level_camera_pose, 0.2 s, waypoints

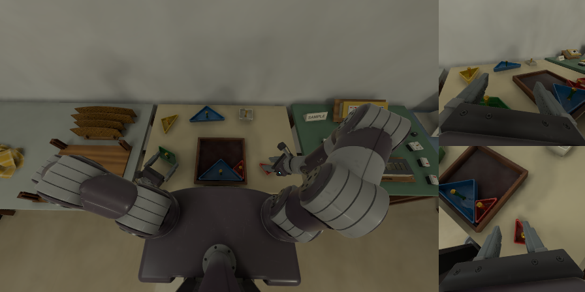R 236 727 301, -40 83 38, 68 0 73, 46. L -246 711 313, 50 7 86, 86 10 -51, 94. Base. Camera 837, 0 88 48, 100 0 0
R559682325460583538568500573046 L439678328550507586586510449094 B500500500

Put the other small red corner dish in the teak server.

R566685325462584538571500570046
